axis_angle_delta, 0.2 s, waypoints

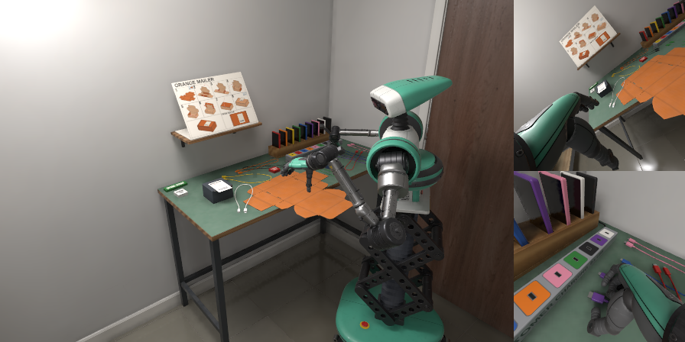R 474 -611 862, 43 -2 -90, -27 -96 -11, 27, tips 16 17 107, 16 75 107, 6 44 74, -10 40 67, -21 39 60. L 370 342 1126, 24 -13 -96, -84 46 -27, 96, tips 15 12 123, 21 -106 124, 4 -106 125, -13 -107 122, -28 -104 102. Base. Camera -9 1572 1763, 37 -83 -42, -92 -39 -4

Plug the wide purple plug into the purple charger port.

right position: 0.1 0.0 -0.6; rotation: -0.98 0.21 0.00 1.6; gripper: 1.9; thumb: 0.1 0.5 -0.1; index: 0.1 -0.5 0.0; middle: 0.0 0.0 0.0; ring: 0.0 0.0 0.0; little: 0.0 0.0 0.0
left position: 0.0 0.0 0.0
base: 0.0 0.0 0.0
